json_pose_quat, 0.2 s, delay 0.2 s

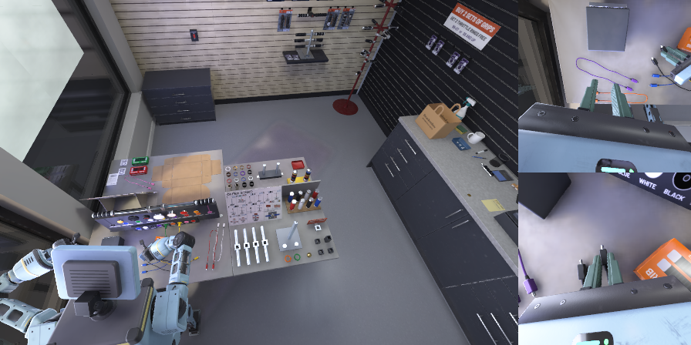R 466 77 22, 41 45 -79, 73 -69 -1, 12. L 411 317 246, 8 -2 -100, -19 -98 0, 26. Base. Camera -70 -601 1642, 56 -11 -82, -15 -99 3
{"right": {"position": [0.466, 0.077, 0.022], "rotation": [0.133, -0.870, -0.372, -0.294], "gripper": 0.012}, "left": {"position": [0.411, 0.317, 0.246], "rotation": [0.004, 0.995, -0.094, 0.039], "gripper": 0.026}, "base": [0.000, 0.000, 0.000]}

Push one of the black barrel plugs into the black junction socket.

{"right": {"position": [0.492, 0.065, 0.097], "rotation": [0.084, -0.918, -0.230, -0.312], "gripper": 0.000}}
